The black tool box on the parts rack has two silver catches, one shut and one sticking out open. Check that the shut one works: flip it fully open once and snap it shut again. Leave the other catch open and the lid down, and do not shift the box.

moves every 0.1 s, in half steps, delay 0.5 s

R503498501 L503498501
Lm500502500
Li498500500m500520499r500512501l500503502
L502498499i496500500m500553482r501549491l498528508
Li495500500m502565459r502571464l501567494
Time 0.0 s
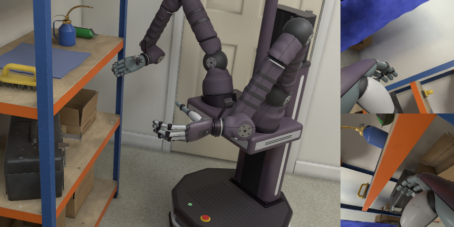C525 R466673740495485401405532500114t515476637i521609641m504609641r487610636l472611618e524594782 L512658584414488549551480584114t515524637i521391641m504391641r487390636l472389618e614590618

Li496500500m503548444r504559438l505575459
Lr502527452l507545439
Lr502505473l503510455
Lm500501495r500500491l502499484
Lt500499500i500501500l501499495
L494504506496500499500t500489502i500512500m500500499r500500498l501499497
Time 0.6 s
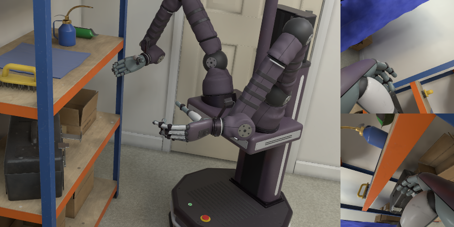C525 R466673740495485401405532500114t515476637i521609641m504609641r487610636l472611618e524594782 L512658584414488549551480584087t515525637i516391641m505454610r489455612l472443621e614590618

L482510515490500495500t500486502i500512500
L465522527479498488500t500485502i500512500
L448532540469498484500i500512500
L430544554458498479500i500512500
L413554567450496473500i500512500
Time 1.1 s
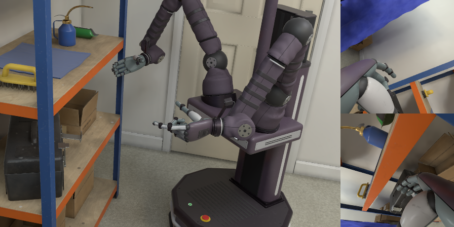C525 R466673740495485401405532500114t515476637i521609641m504609641r487610636l472611618e524594782 L511658584414488549550480584081t515524637i515392641m507465580r491468571l478469564e614590618

L402562577445496471500t500496498i500512500
L396566584442496468500t500491499i500505500
L394566584440496468500t500489500i500505500e393506553
L394566584439496466500t500494500i500501500e383508571
L395568586439496466500t500492501i501514498m500500498r500499498l500500499e375514591
